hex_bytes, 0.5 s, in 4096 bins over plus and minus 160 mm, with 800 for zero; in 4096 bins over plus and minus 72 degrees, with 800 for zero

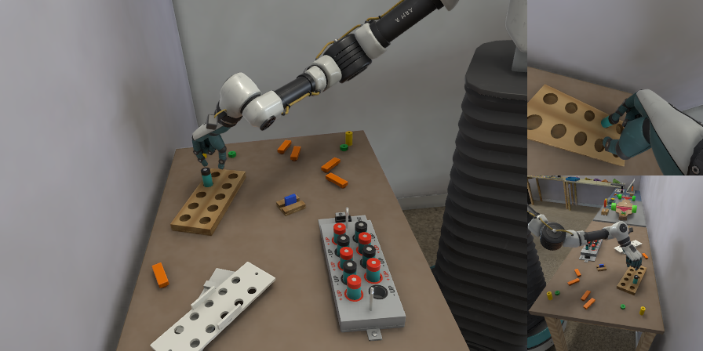R -189 560 930, 1 100 -1, -90 1 43, 20, tips 15 23 124, 15 71 126, 6 44 74, -10 41 66, -22 39 60. Base. Camera 667, -6 55 83, 99 10 0

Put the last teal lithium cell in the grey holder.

7729968767F97F8889CA7800800800800800800800800800800800800800800800800800800
